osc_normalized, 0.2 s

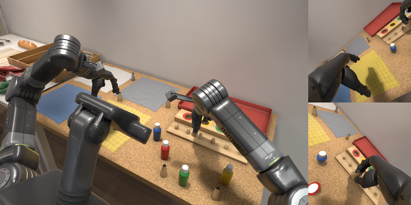R 598 -93 894, 0 0 -100, 94 33 0, 9, tips 15 34 125, 23 59 125, 7 59 126, -10 42 56, -22 42 51. L 479 211 968, 0 0 -100, -100 0 0, 96, tips 15 12 123, 23 -106 124, 6 -106 125, -10 -40 66, -21 -39 59. Base. Camera 35 -262 1380, 71 43 -56, 54 -84 3

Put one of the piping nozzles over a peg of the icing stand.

[0.112, -0.137, 0.009, 0.001, 0.005, -0.076, 1.00, 0.000, 0.000, 0.000, 0.000, 0.000, 0.000, 0.000, 0.000, 0.000, 0.000, 0.000, 0.000, 0.000, 0.000, 0.000, 0.002, -0.001, -0.001, 0.000, 0.000, 0.000, -1.00, 0.000, 0.000, 0.000, 0.000, 0.000, 0.000, 0.000, 0.000, 0.000, 0.000, 0.000, 0.000, 0.000, 0.000, 0.000, 0.000, 0.000, 0.000]
